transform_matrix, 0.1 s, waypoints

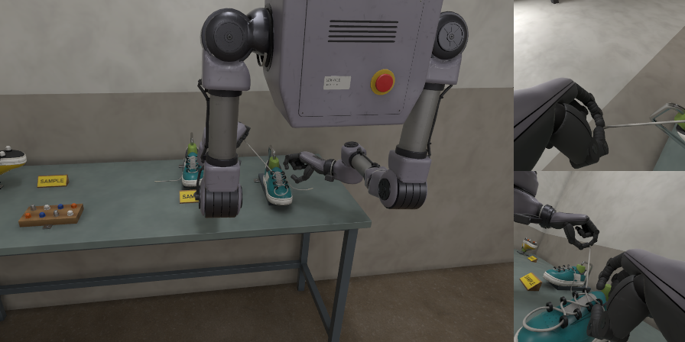R 423 -28 914, 34 66 -67, 61 39 69, 12, tips 16 28 109, 23 65 110, 5 43 74, -11 40 66, -27 38 59. L 522 122 1014, 79 -33 -52, -33 48 -81, 0, tips 16 -38 108, 21 -50 109, 5 -45 63, -12 -43 56, -28 -40 51. Base. Camera -737 297 1496, 89 -16 -43, -17 -99 3
right matrix: -0.718 0.606 0.341 0.423 0.644 0.393 0.656 -0.028 0.264 0.691 -0.673 0.914; gripper: 0.012; thumb: 0.016 0.028 0.109; index: 0.023 0.065 0.110; middle: 0.005 0.043 0.074; ring: -0.011 0.040 0.066; little: -0.027 0.038 0.059
left matrix: -0.512 -0.333 0.792 0.522 -0.815 0.478 -0.326 0.122 -0.270 -0.813 -0.516 1.014; gripper: 0.000; thumb: 0.016 -0.038 0.108; index: 0.021 -0.050 0.109; middle: 0.005 -0.045 0.063; ring: -0.012 -0.043 0.056; little: -0.028 -0.040 0.051
base: 0.000 0.000 0.000

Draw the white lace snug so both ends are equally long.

right matrix: -0.828 0.554 0.085 0.483 0.490 0.643 0.589 -0.047 0.271 0.529 -0.804 0.920; gripper: 0.011; thumb: 0.015 0.028 0.109; ring: -0.011 0.040 0.067; little: -0.028 0.039 0.058
left matrix: -0.516 -0.333 0.789 0.530 -0.814 0.476 -0.332 0.135 -0.265 -0.814 -0.517 1.027; thumb: 0.018 -0.046 0.104; index: 0.020 -0.040 0.102; middle: 0.005 -0.044 0.064; ring: -0.012 -0.042 0.057; little: -0.027 -0.040 0.052
